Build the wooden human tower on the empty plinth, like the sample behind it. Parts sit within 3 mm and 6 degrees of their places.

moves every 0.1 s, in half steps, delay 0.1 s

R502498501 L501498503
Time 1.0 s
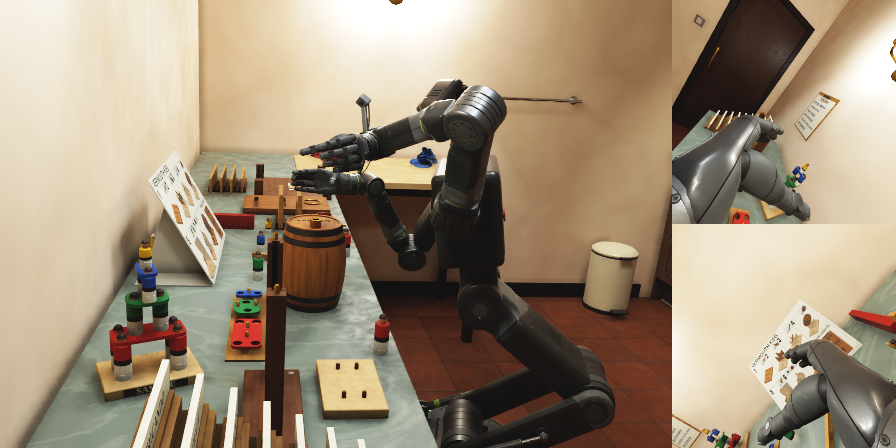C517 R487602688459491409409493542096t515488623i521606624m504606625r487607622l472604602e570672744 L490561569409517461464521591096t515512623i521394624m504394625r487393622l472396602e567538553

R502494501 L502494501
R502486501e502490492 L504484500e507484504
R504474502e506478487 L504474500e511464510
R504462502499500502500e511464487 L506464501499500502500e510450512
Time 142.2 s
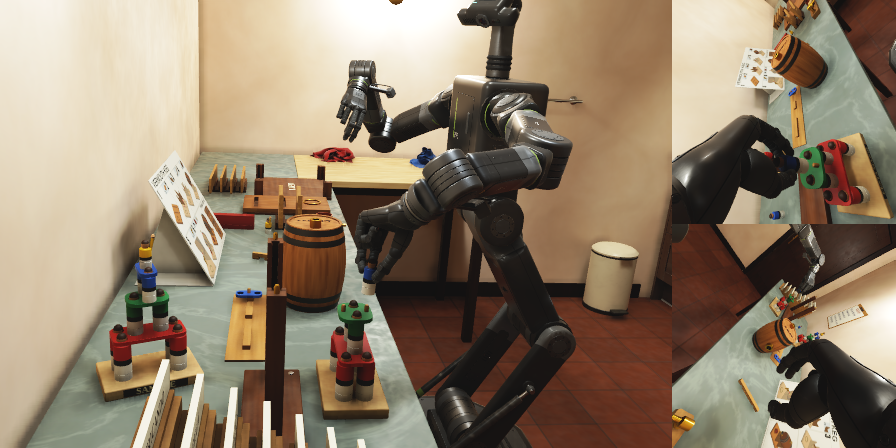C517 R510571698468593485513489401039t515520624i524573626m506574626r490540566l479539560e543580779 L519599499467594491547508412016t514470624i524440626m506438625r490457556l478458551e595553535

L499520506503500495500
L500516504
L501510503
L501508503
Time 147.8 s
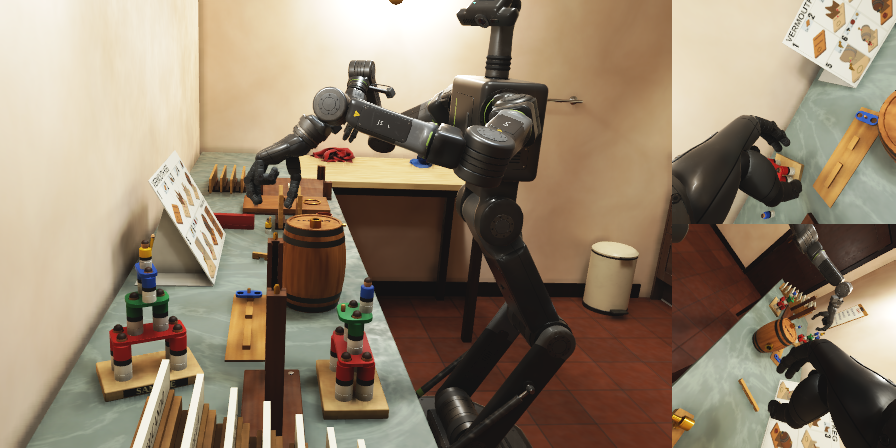C517 R510571698468593485513489401039t515520624i524573626m506574626r490540566l479539560e543580779 L469585559493597477598501478049t515485624i524421626m506421626r490460566l479461559e569554543

L469496549505478503500
L487498527502488501500
L497498510500496500500
hold
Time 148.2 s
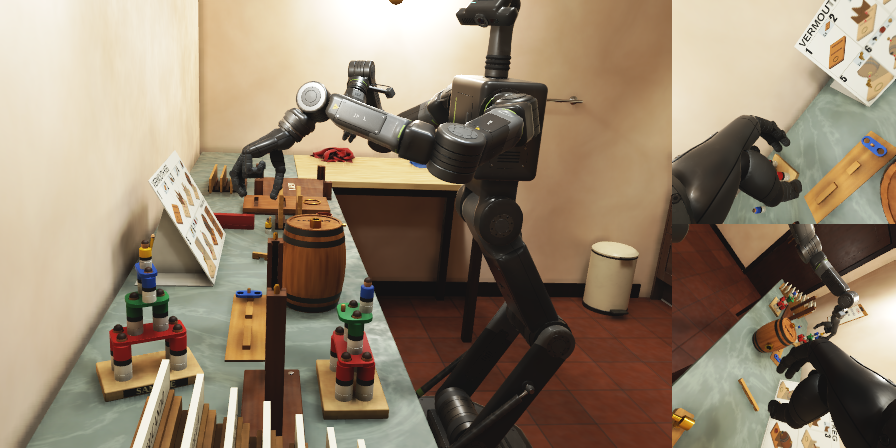C517 R510571698468593485513489401039t515520624i524573626m506574626r490540566l479539560e543580779 L462584571496598479600503494049t515485624i524421626m506421626r490460566l479461559e559555550

hold
hold
hold
hold
hold
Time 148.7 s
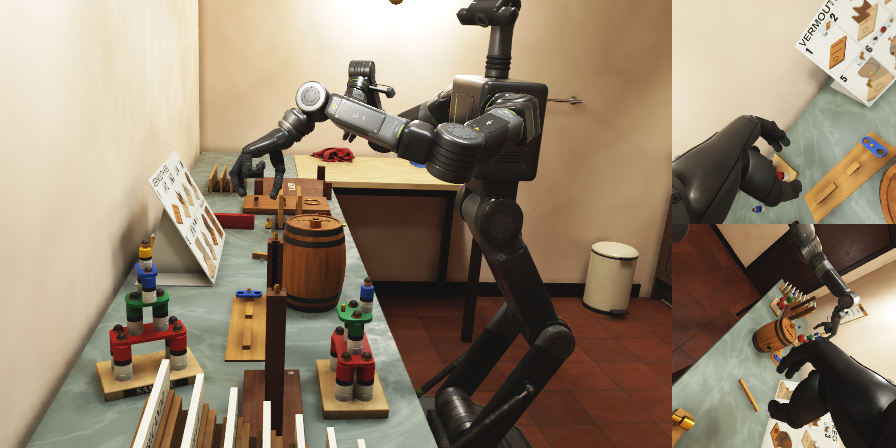C517 R510571698468593485513489401039t515520624i524573626m506574626r490540566l479539560e543580779 L462584571496598479600503494049t515485624i524421626m506421626r490460566l479461559e559555550

L504498500
hold
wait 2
B500501500
B502506500
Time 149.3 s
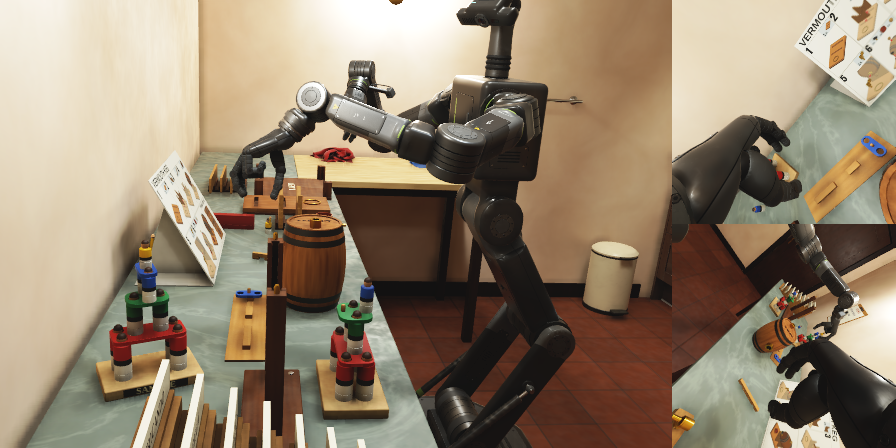C517 R510571698468593485513489401039t515520624i524573626m506574626r490540566l479539560e543580779 L462585571496598479600503494049t515485624i524421626m506421626r490460566l479461559e559555550

B505514500
B508522500
B510530500
L501502489 B512538501
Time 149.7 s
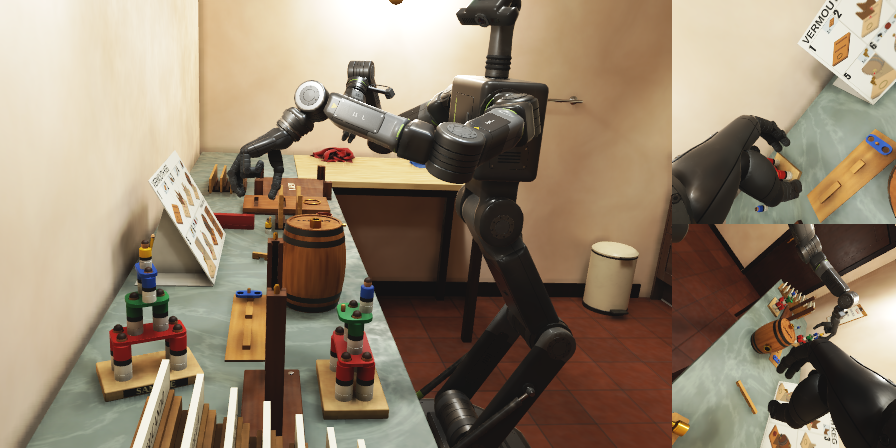C517 R509571694468593485513488402039t515520624i524573626m506574626r490540566l479539560e541580774 L461584567496598478600503494049t515485624i524421626m506421626r490460566l479461559e558555544

B514544501
B516549500
B518554500
B520557501
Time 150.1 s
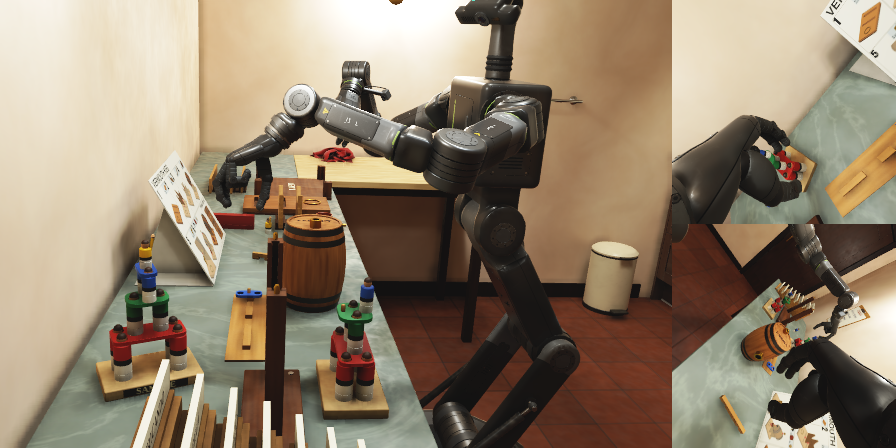C517 R504571673468593485513489402039t515520624i524573626m506574626r490540566l479539560e537580754 L457584545496598479600503495049t515485624i524421626m506421626r490460566l479461559e554555525

B520560501
B521562500
B521563500
B521562501
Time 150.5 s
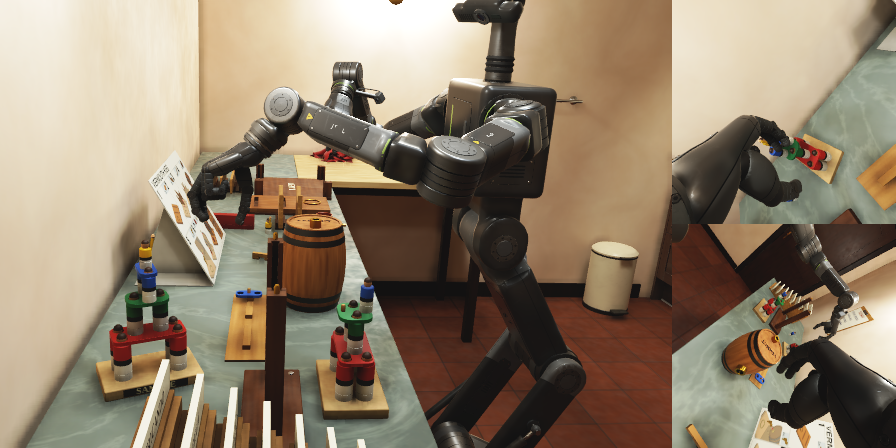C517 R498571646468593485513489402039t515520624i524573626m506574626r490540566l479539560e531580727 L450584519496598479600503495049t515485624i524421626m506421626r490460566l479461559e548555498

B520561501
B519557501
B518554500
B517549500
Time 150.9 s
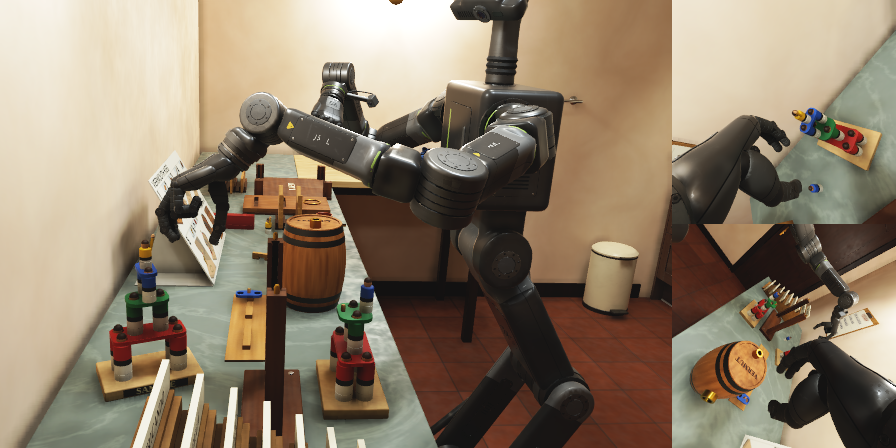C517 R492571617468593485513489402039t515520624i524573626m506574626r490540566l479539560e524580700 L445585490496598479600503495049t515485624i524421626m506421626r490460566l479461559e542555470

B515545500
B512538501
B510531501
B508523500
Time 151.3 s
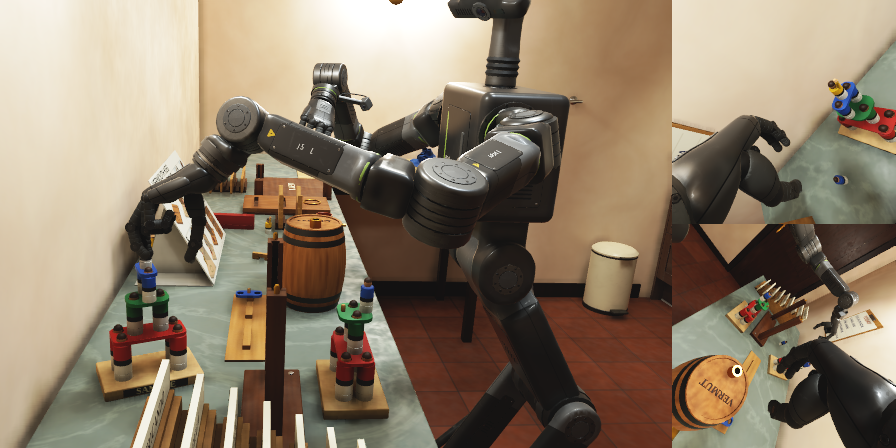C517 R487571597468593485513489402039t515520624i524573626m506574626r490540566l479539560e520580679 L440585469496598479600503495049t515485624i524421626m506421626r490460566l479461559e537555449

B505516500
B503508500
hold
hold
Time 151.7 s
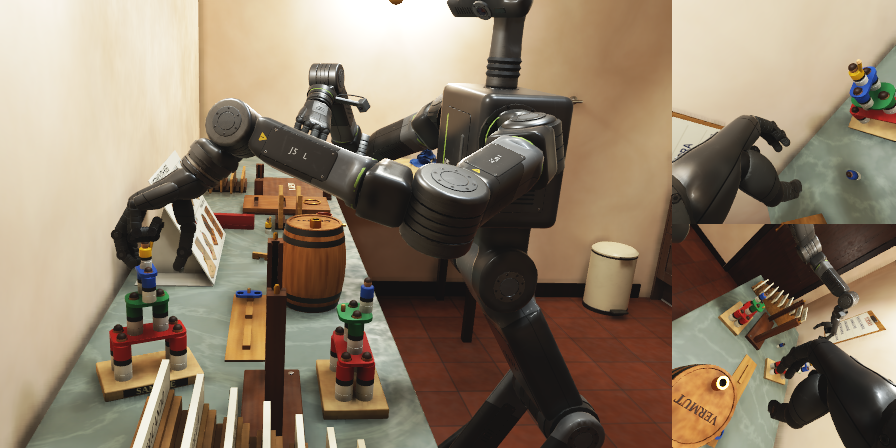C517 R485571589468593485514489402039t515520624i524573626m506574626r490540566l479539560e518580672 L439585462496598479600503495049t515485624i524421626m506421626r490460566l479461559e536555442

hold
hold
hold
hold
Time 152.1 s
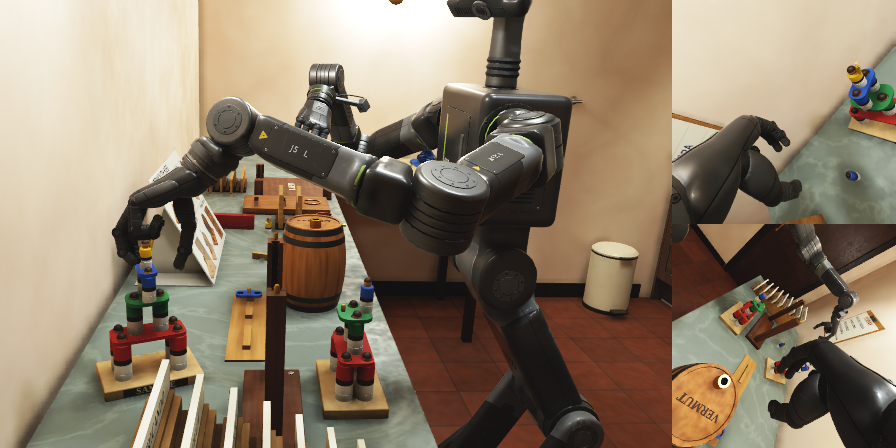C517 R486571590468593485514489402039t515520624i524573626m506574626r490540566l479539560e518580672 L438584463496598479600503495049t515485624i524421626m506421626r490460566l479461559e536555442

hold
hold
L501518503500496500500
L502544501499490502500
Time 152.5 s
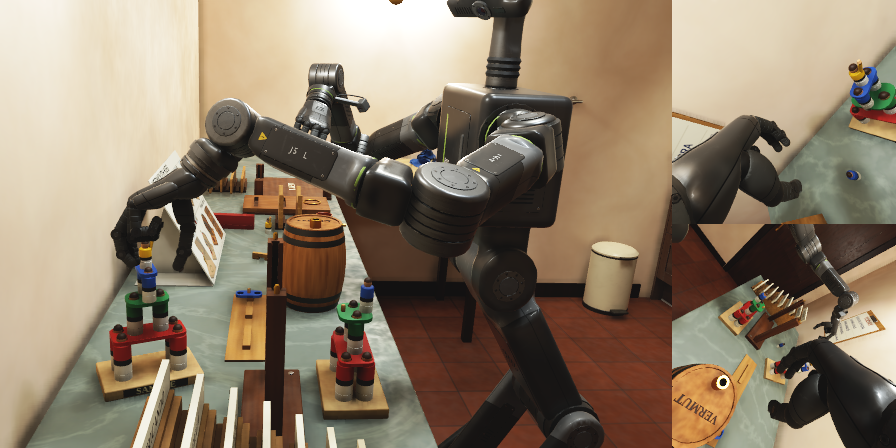C517 R485571590468593485514489402039t515520624i524573626m506574626r490540566l479539560e518580671 L438585462496598479600503495049t515485624i524421626m506421626r490460566l479461559e536555442

L500568500499484502500
L500582500498480504500
L502592501498478504500
L503594499499476502500
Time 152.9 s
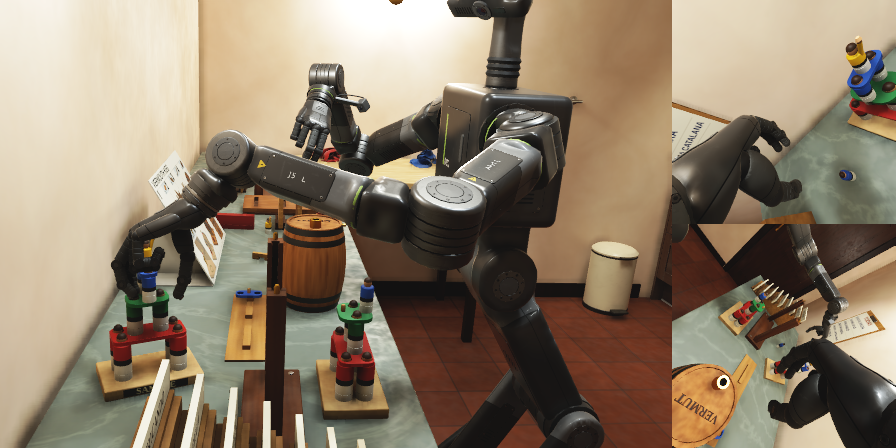C517 R485571590468593485514489402039t515520624i524573626m506574626r490540566l479539560e518580671 L438598462497598478600504506049t515485624i524421626m506421626r490460566l479461559e536561443

L503592499500474500500
L503594499501474498500e487534522
L502586501503480499500
L502576501503488499500
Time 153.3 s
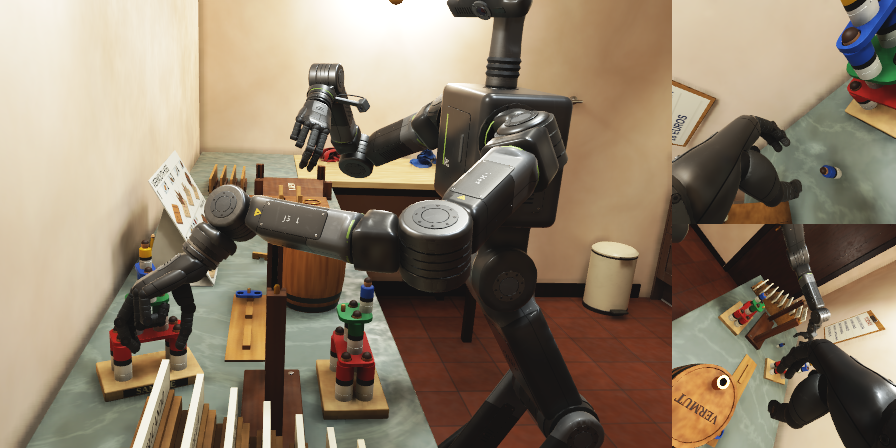C517 R485571590468593485514489402039t515520624i524573626m506574626r490540566l479539560e518580671 L438619461501598478597504525049t515485624i524421626m506421626r490460566l479461559e534569447

L503558499
L503540499
L502520501
L502504501
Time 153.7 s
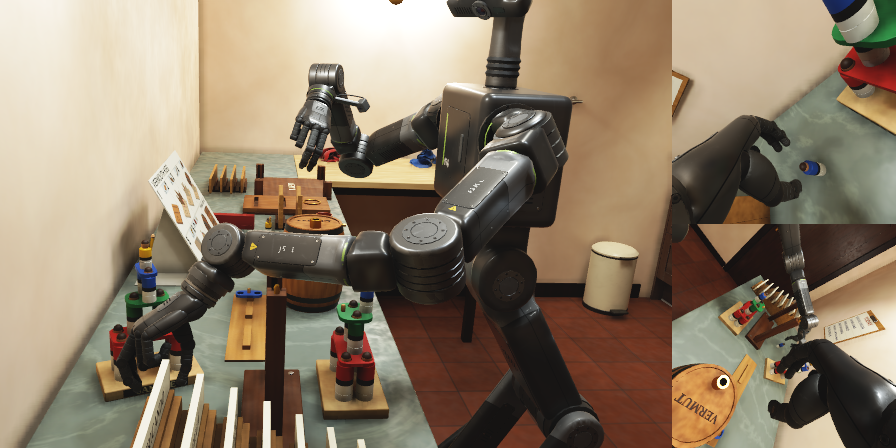C517 R485571590468593485514489402039t515520624i524573626m506574626r490540566l479539560e518580671 L438633461503598479595503530049t515485624i524421626m506421626r490460566l479461559e534575450

hold
hold
hold
L503516499t500496500i500503500m500504500
L503536499t500490500i500509500m500509500
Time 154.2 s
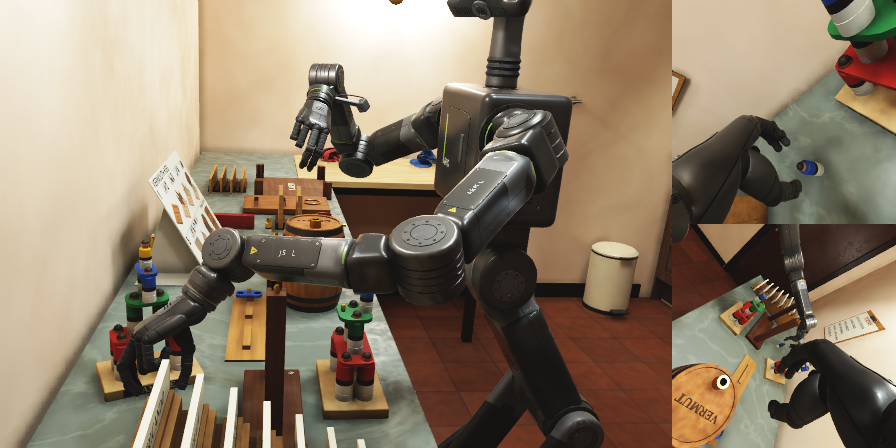C517 R485571590468593485514489402039t515520624i524573626m506574626r490540566l479539560e518580671 L438634461503598479595503530049t515485624i524421626m506421626r490460566l479461559e534575450

L504542500t500487500i500512500m500513500
L502536501t500489500i500513500m500513500
L502532501t500500499i500502499m500502499
L502528501t500495498i499504499m500503498r500500499l500500499
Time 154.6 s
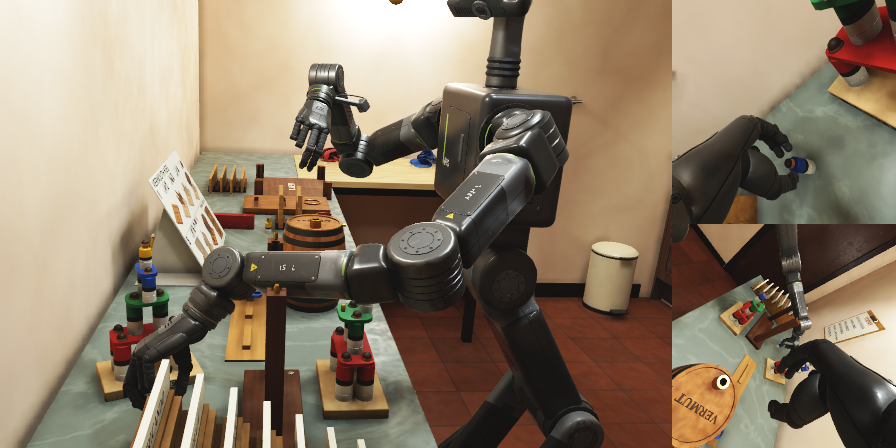C517 R485571590468593485514489402039t515520624i524573626m506574626r490540566l479539560e518580671 L439642461503598479595503530024t515473625i524433626m506434626r490460566l479461559e534579452

L502516501t499497500i500504500m500503500r500500501l500500501
Lt500498501i500503501l500500501
Lt500503500i500499500m500499500
Lt501497499i499500499m500500499r500500499l500500499
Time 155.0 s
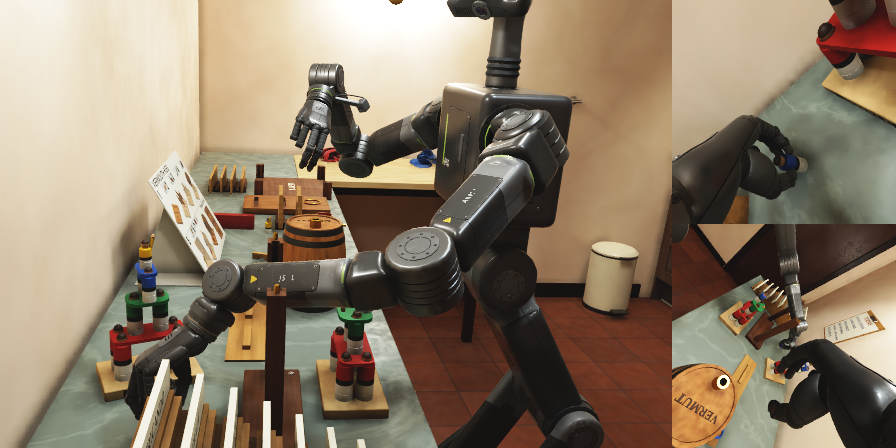C517 R485571590468593485514489402039t515520624i524573626m506574626r490540566l479539560e518580671 L439647461503598479595503530019t515471624i524437626m506437626r490460566l479461560e534581453

Lt501492498i499503499m500503498r500500497l501500497
Lt501489498i499506499m500506499
Li500507499m500506499r500500497l501500497
Lr500500497
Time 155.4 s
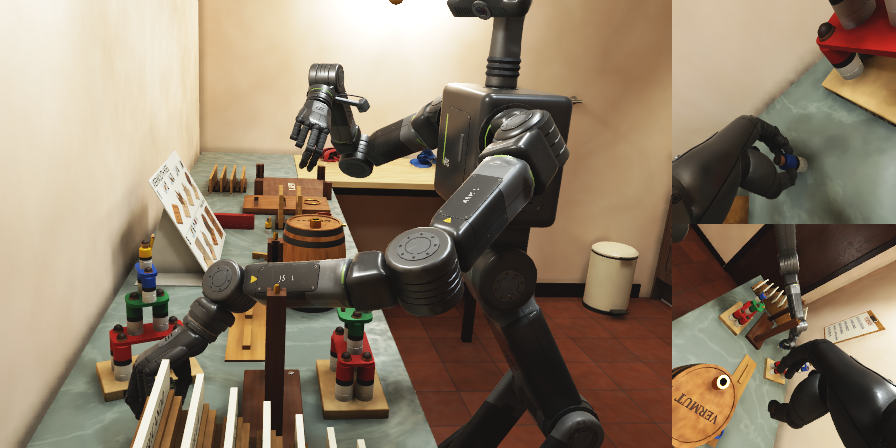C517 R485571590468593485514489402039t515520624i524573626m506574626r490540566l479539560e518580671 L439647461503598479595503530017t516469624i523437625m506437625r490460564l479461558e534581453

L502494501t500489497i499507498m500506498r500500497l500500498
L502480501r500500497l500500498
L502460501t501488497r500500497l500499498e499480488
L502440501l500499498e500470482
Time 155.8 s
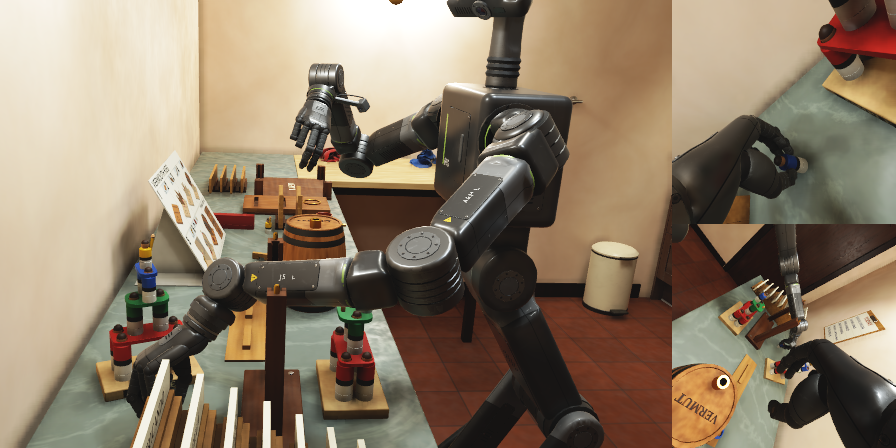C517 R485571590468593485514489402039t515520624i524573626m506574626r490540566l479539560e518580671 L439645461503598479595503530016t515470624i524438625m507439625r490460561l479461555e534580453

L504422502r500499497l500499498
L508404502500504500500
L512392503500510500500
L517386506503518499500r499499499l500499499
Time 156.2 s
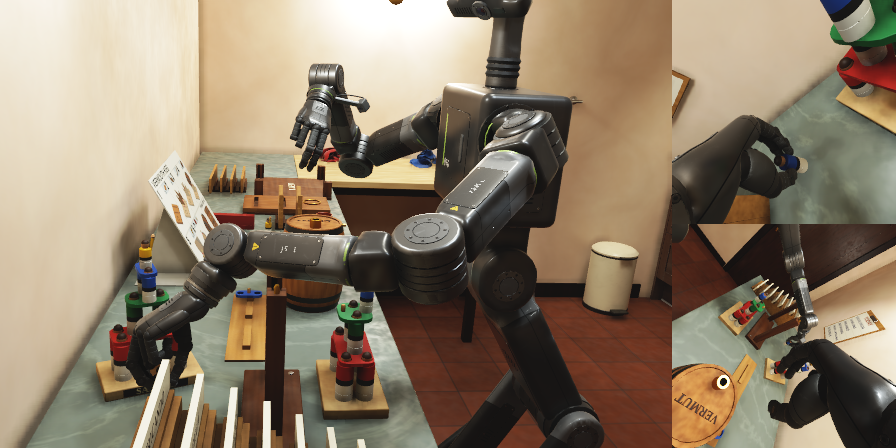C517 R485571590468593485514489402039t515520624i524573626m506574626r490540566l479539560e518580671 L439629461502598479596504529016t515469624i523438625m507439625r490460557l479460552e535573448

L527392509503526499500
L533402510503532499500e534452463
L537418511504536500500r500498499
L539438510504538500500
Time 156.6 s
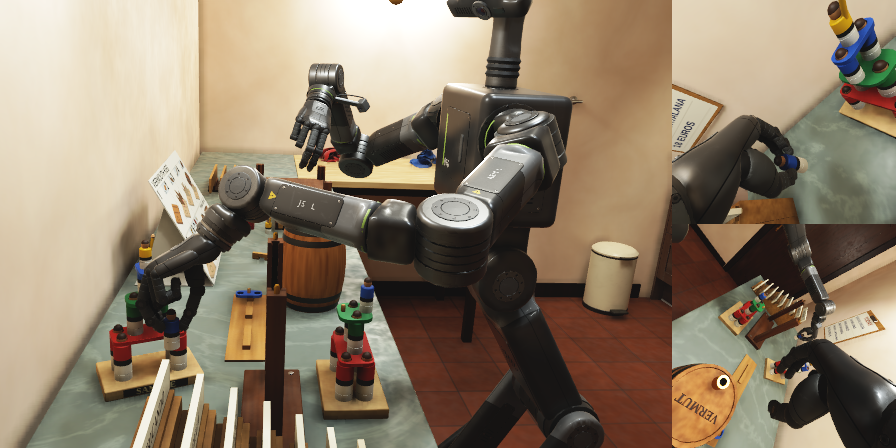C517 R485571590468593485514489402039t515520624i524573626m506574626r490540566l479539560e518580671 L444607463499598480599503511016t515469624i523438625m507439625r490459557l478459551e540564441

L539452510504538497500
L539462510504538497500
L537468511504538500500
L538472510504538500500
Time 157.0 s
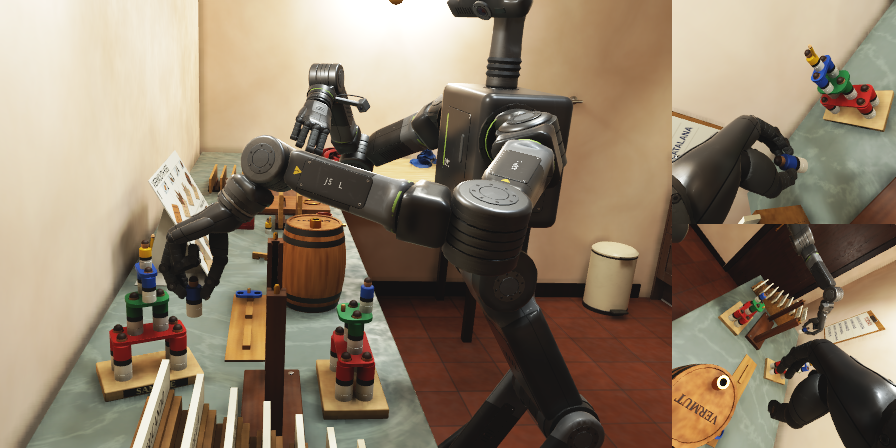C517 R485571590468593485514489402039t515520624i524573626m506574626r490540566l479539560e518580671 L452596465495599484598503482016t515469624i523438625m507439625r490457556l478459551e549558435

L538474510504538497500
L539476508504540497500
L539478508504540500500
L537478507504538500500
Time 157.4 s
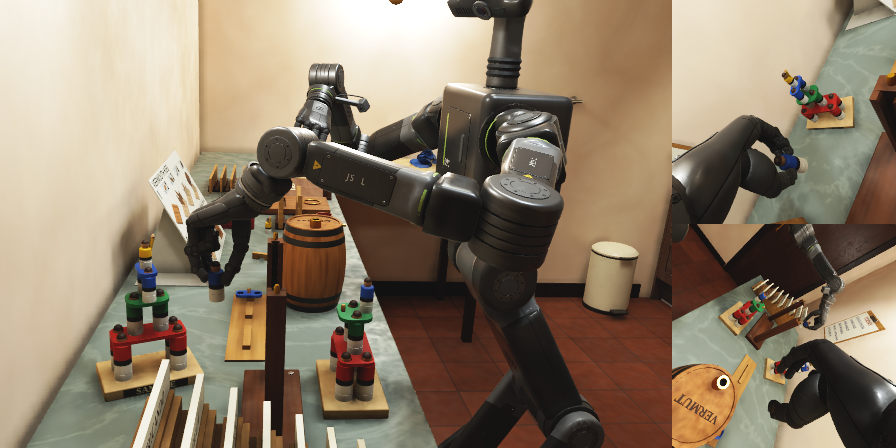C517 R485571590468593485514489402039t515520624i524573626m506574626r490540566l479539560e518580671 L460591467491599489589503455016t515469624i523438625m507439625r490457556l478459551e556555432

L537476507503538499500
L539478508503538499500
L540480509503538499500
L539484510503538499500
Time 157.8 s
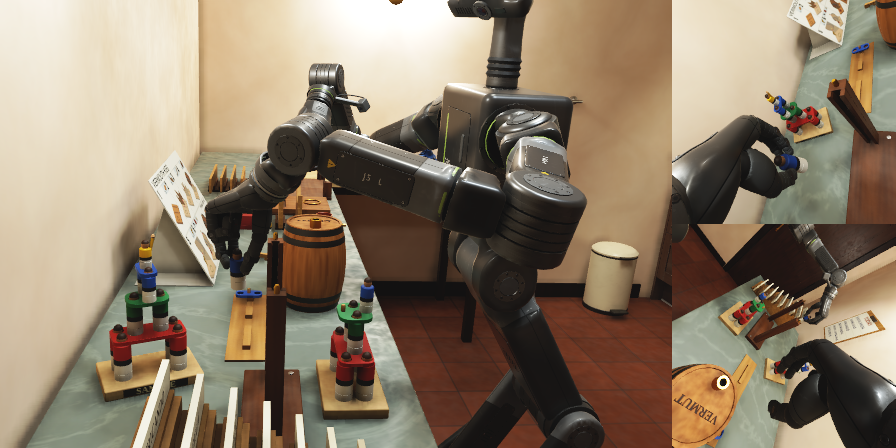C517 R485571590468593485514489402039t515520624i524573626m506574626r490540566l479539560e518580671 L468586469489599494572504431016t515469624i523438625m507439625r490457556l478459551e561554430

L542486514501538498500
L544490519500538500500
L546494525502538501500
L549502531500540500500
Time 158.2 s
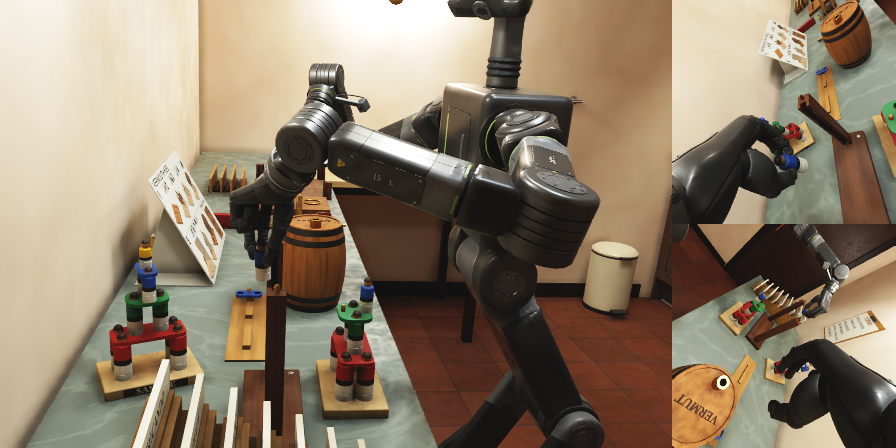C517 R485571590468593485514489402039t515520624i524573626m506574626r490540566l479539560e518580671 L477583472488599498550505414016t515469624i523438625m507439625r490457556l478459551e564553429

L551508536499540502500
L553514542498538504500
L558520546498538504500
L559526551500538504500
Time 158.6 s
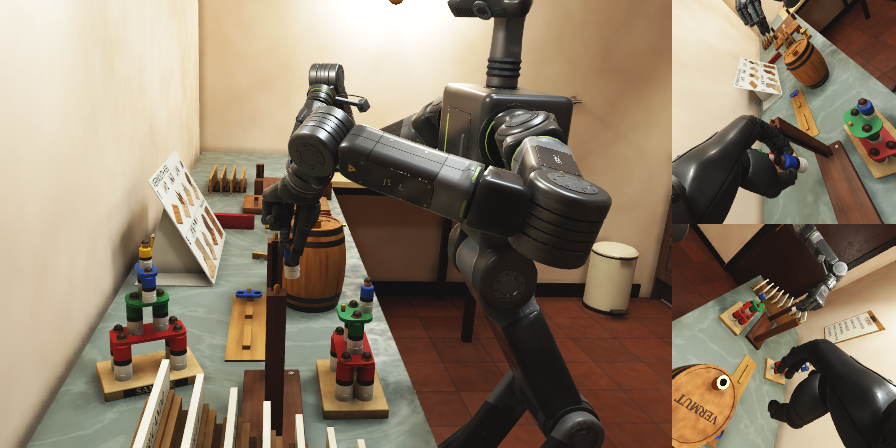C517 R486571590468593485514489402039t515520624i524573626m506574626r490540566l479539560e518580671 L488585479486599502523505403016t515469624i523438625m507439625r490457556l478459551e567553428

L560530554500538504500e514498498
L561534557500536504500e509498500
L557534557500534504500e504502500
L546530547498528504500
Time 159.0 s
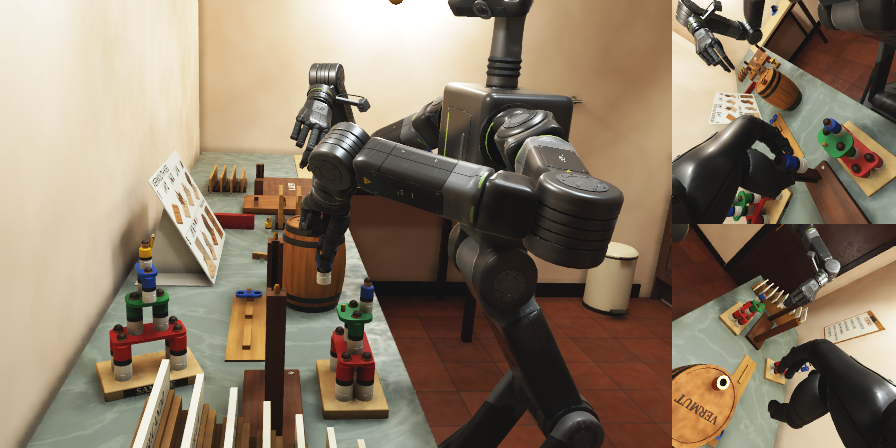C517 R486571590468593485514489402039t515520624i524573626m506574626r490540566l479539560e518580671 L500592490483598506494505400016t515469624i523438625m507439625r490457556l478459551e571553428

L532522534498520504500
L518512518502510501500
hold
hold
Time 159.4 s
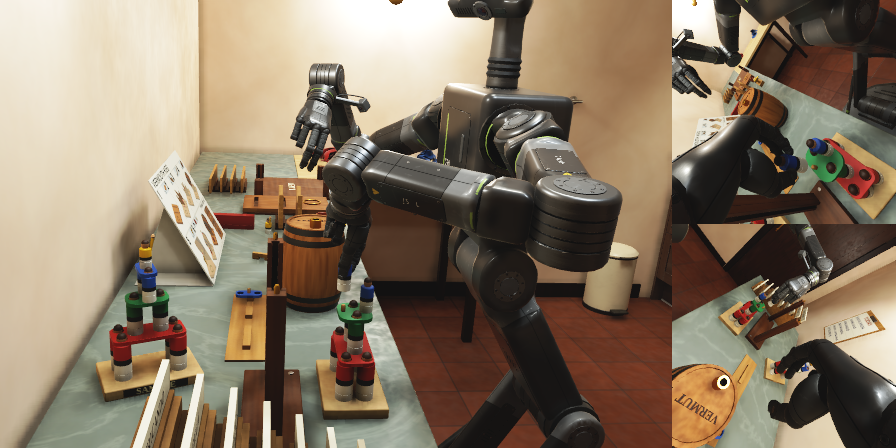C517 R486571590468593485514489402039t515520624i524573626m506574626r490540566l479539560e518580671 L508597498482598508479504402016t515469624i523438625m507439625r490457556l478459551e571554428

hold
hold
hold
L499498502
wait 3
L499508502498500499500
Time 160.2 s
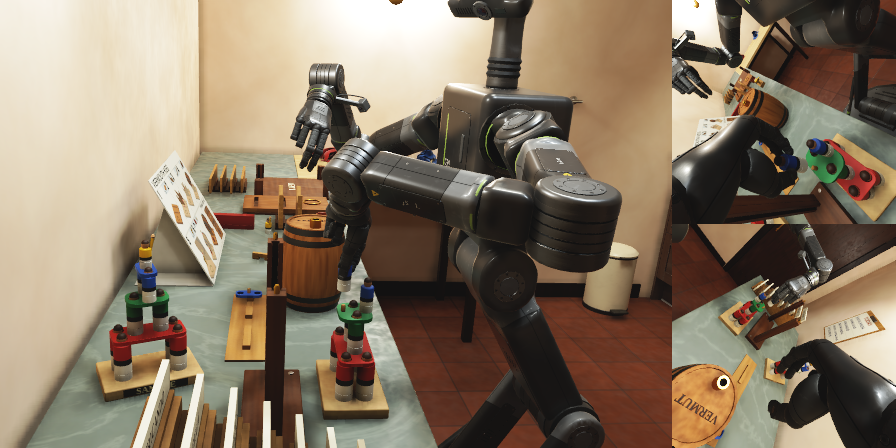C517 R486571590468593485514489402039t515520624i524573626m506574626r490540566l479539560e518580671 L508597498482598509479505402016t515469624i523438625m507439625r490457556l478459551e571554428

L501516503496500498500
L502518501496500498500
L502516501
L500514500498500499500
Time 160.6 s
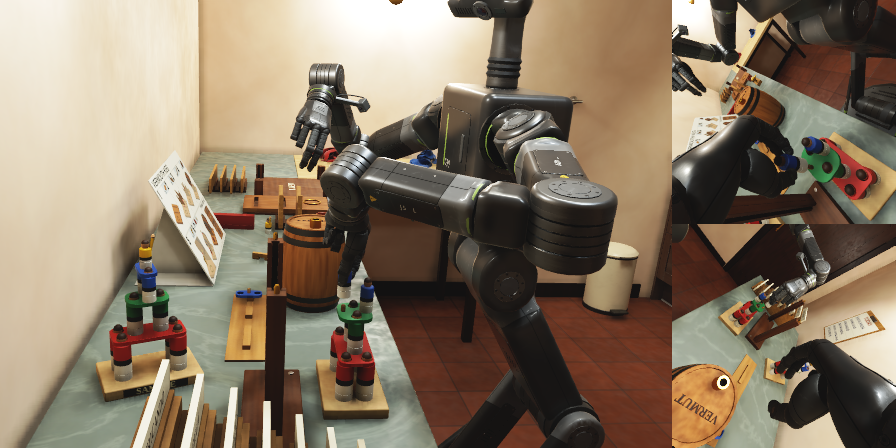C517 R486571590468593485514489402039t515520624i524573626m506574626r490540566l479539560e518580671 L508601498483598507479503402016t515469624i523438625m507439625r490457556l478459551e570555428

L500512500
L502506501
hold
hold
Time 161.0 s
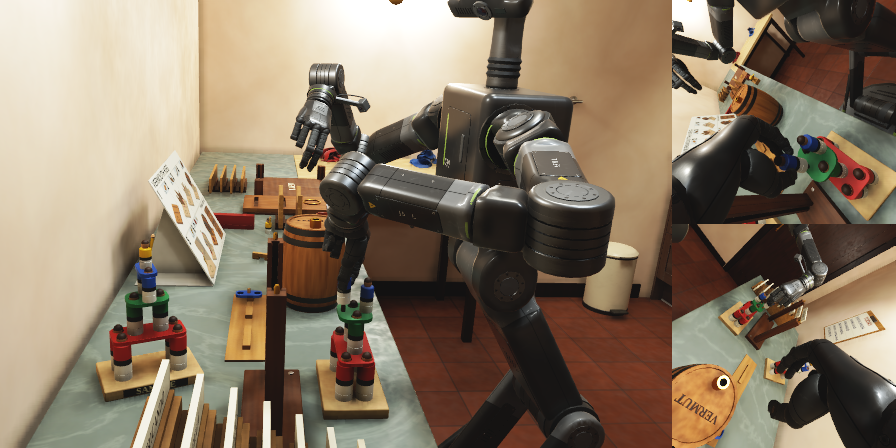C517 R486571590468593485514489402039t515520624i524573626m506574626r490540566l479539560e518580671 L508603498484598506479503402016t515469624i523438625m507439625r490457556l478459551e570555428

hold
L500500500501500503500
L502504501502500505500
L502506501
L502506501
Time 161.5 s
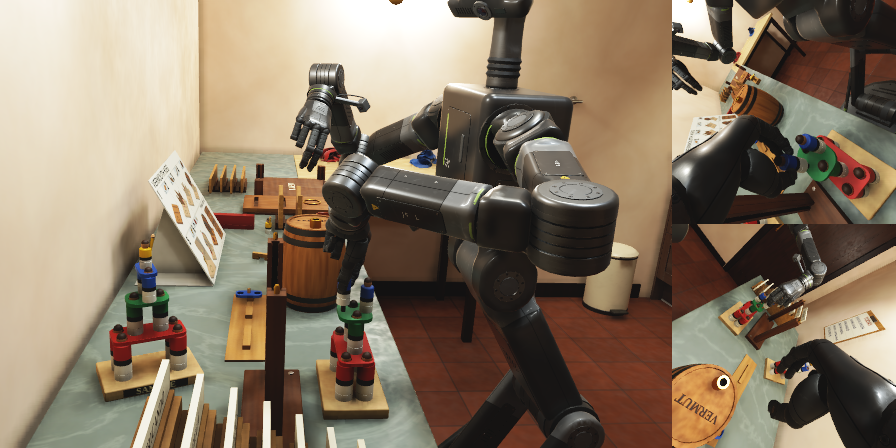C517 R486571590468593485514489402039t515520624i524573626m506574626r490540566l479539560e518580671 L508604498481598507479503402016t515469624i523438625m507439625r490457556l478459551e571555428

L501504503t502487496m499506497
L501504503
hold
hold
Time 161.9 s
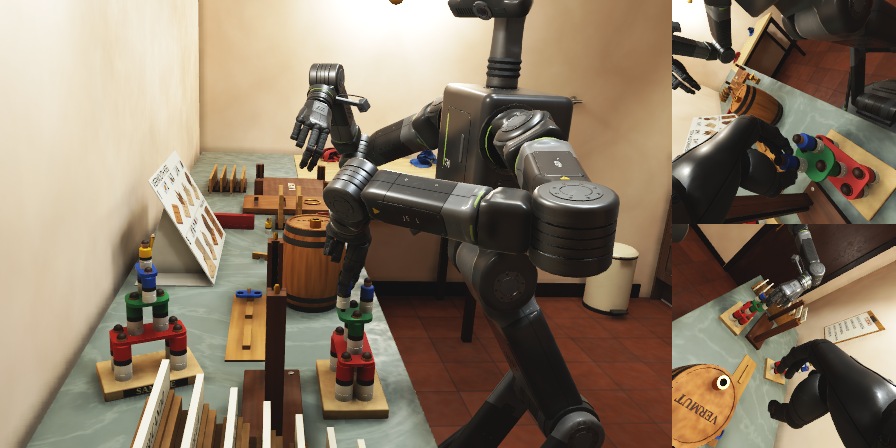C517 R486571590468593485514489402039t515520624i524573626m506574626r490540566l479539560e518580671 L508605498481598507479503402016t516469624i523438625m506439625r490457556l478459551e571555428

hold
L500502500
L500506500
L501508503
L501506503
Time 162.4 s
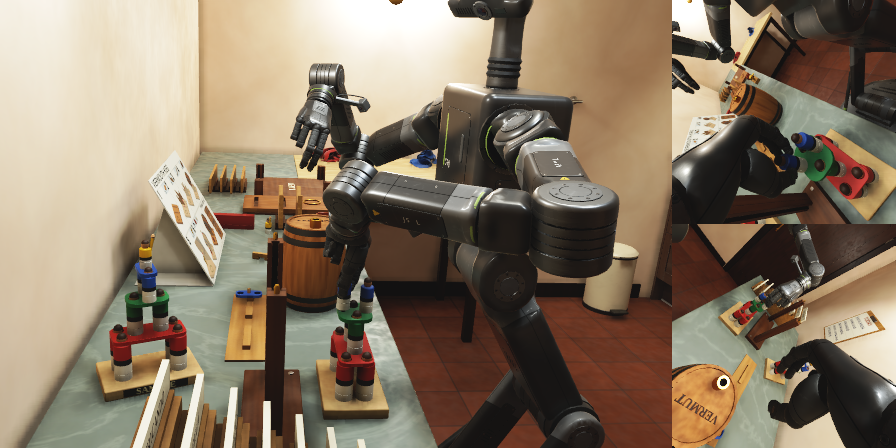C517 R486571590468593485514489402039t515520624i524573626m506574626r490540566l479539560e518580671 L508606498481598507479503402016t516469624i523438625m506439625r490457556l478459551e571556428

hold
L502500501
Lt500488496m500505498
hold
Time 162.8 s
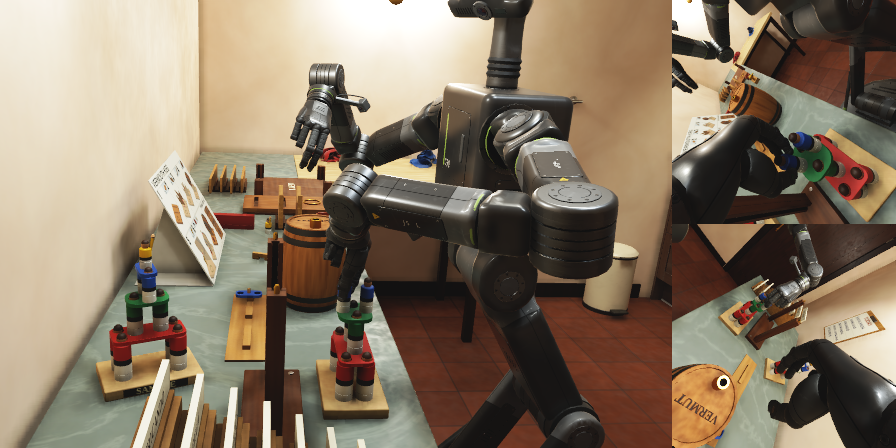C517 R486571590468593485514489402039t515520624i524573626m506574626r490540566l479539560e518580671 L508607498481598507479503402016t516469624i523438625m506439625r490457556l478459551e571556428

Lt500491498i500505499m500504499
Lt500497500i500502500m500501500
Lt501500500i500499500m500499500
Lt500501500i499498500
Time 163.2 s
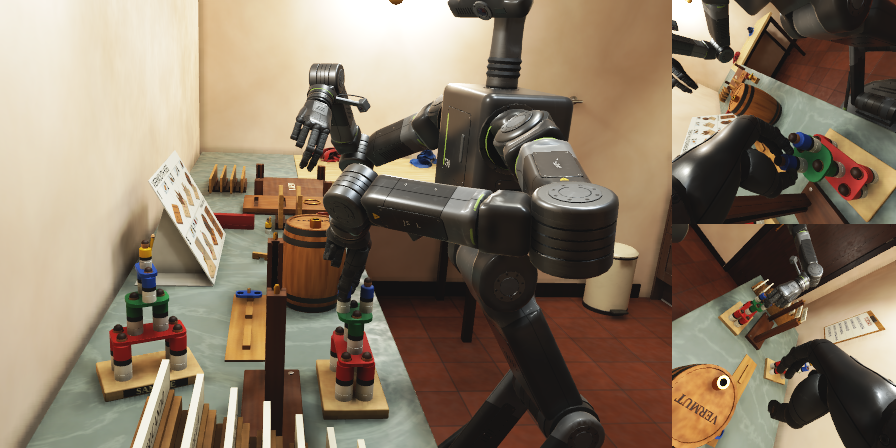C517 R486571590468593485514489402039t515520624i524573626m506574626r490540566l479539560e518580671 L508607498481598507479503402017t516470624i524438626m506438625r490457556l478459551e571556428

Lt500501500i500498500m500498500
Lt500502500i500498500m500498500
Lt500506500i500494500m500494500r500501501l500501501
Lt500507500i500493500m500492500r500501502l500501504
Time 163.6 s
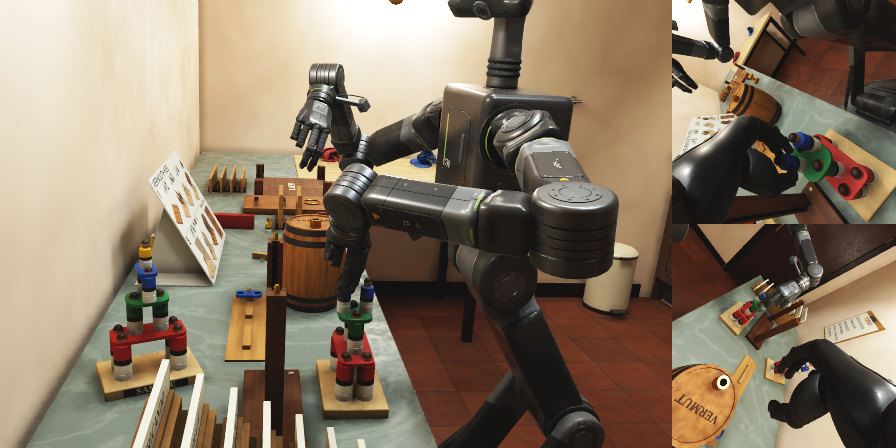C517 R486571590468593485514489402039t515520624i524573626m506574626r490540566l479539560e518580671 L508607498481598507479503402022t516472624i524435626m506436625r490457556l478459551e571556428

Lt499505500r500502506l500501503
Lr500501504l501501506
Lr500502504l501501504
Lr500502503l501501504
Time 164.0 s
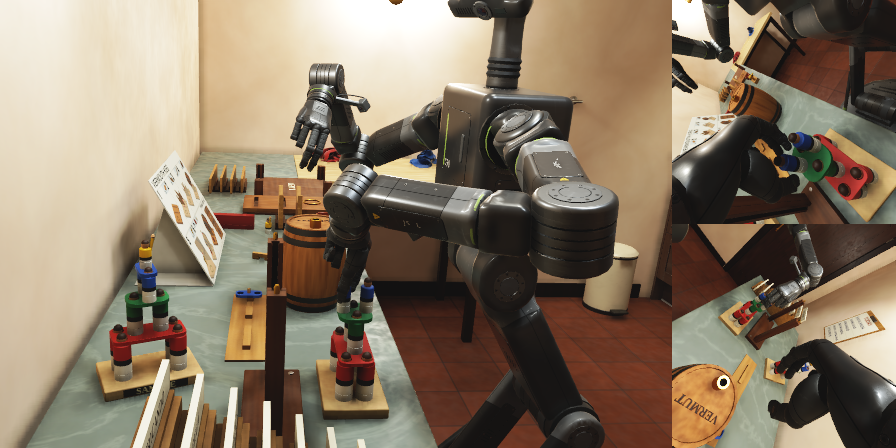C517 R486571590468593485514489402039t515520624i524573626m506574626r490540566l479539560e518580671 L508607498481598507479503402035t515478624i524428626m506428625r490459561l478460557e571556428

Lr500501503
hold
Lr500499501
Lr500499501
Lr500499501
R499502502t500498500i500503499m500502499 L500496500
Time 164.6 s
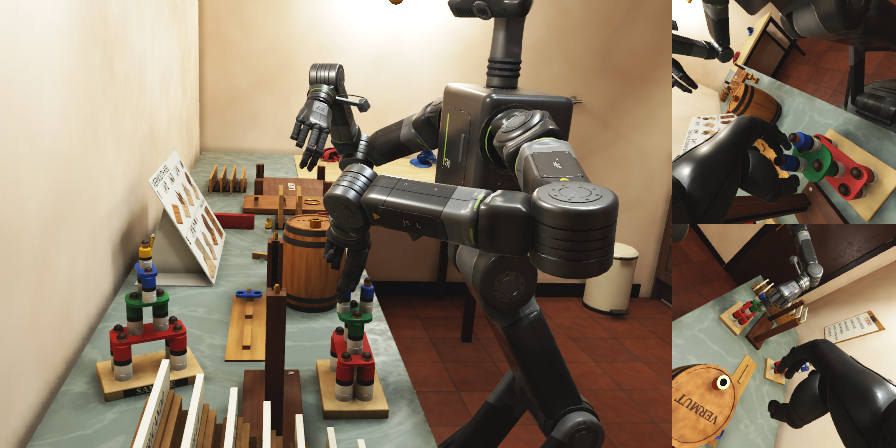C517 R486571590468593485514489402039t515520624i524573626m506574626r490540566l479539560e518580671 L508607498481598507479503402035t515478624i524428626m506428625r490460565l479461560e571556428

R488518501502500496500t500492500i500508499m500508499 L500482500r500500501
R476540504502500492500t500491500i500509500m500509500 L499468502
R462560504502500487500 L497452501
R454574504501500485500 L495440502
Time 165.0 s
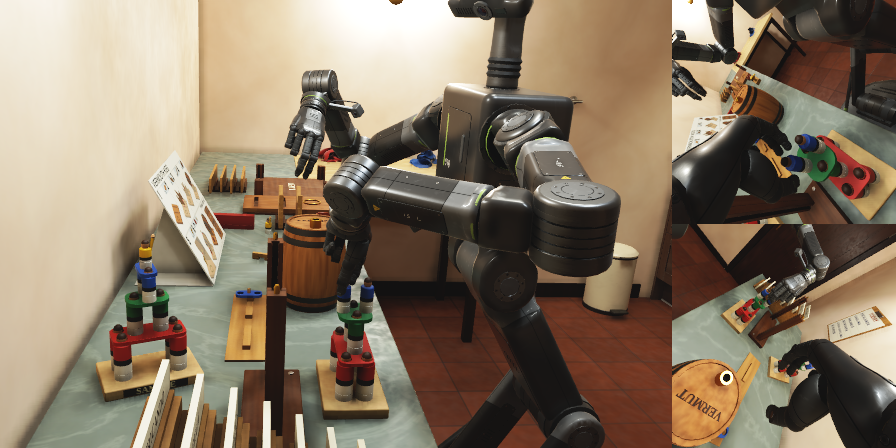C517 R482577590471595486513489401054t515512624i524582625m506582625r490540566l479539560e519582671 L508603498481598507479503402035t515478624i524428626m506428625r490460566l479461560e571555428

R446582505499500484500 L487424500499498502500
R446586505500502482500 L479410498498494504500
R449586504502502477500 L474404498500490504500
R449588504504500473500 L474402498502486505500e479482501
